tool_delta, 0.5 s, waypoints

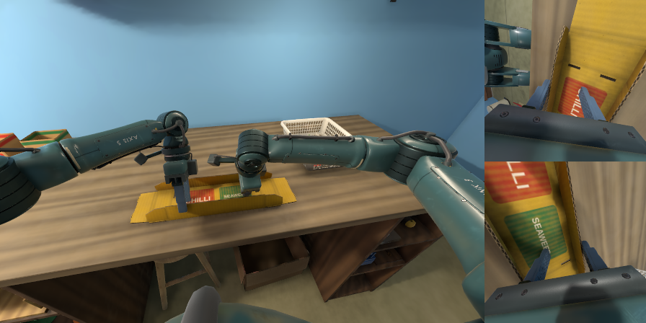R 7 386 397, -7 89 45, -14 -46 88, 60. L -157 387 319, 8 90 -43, -14 44 89, 56. Base. Head -10 38. Camera 416, 0 61 79, 100 0 0

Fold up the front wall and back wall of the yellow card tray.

R499487514501500501487 L501512510501500500487 B500500500
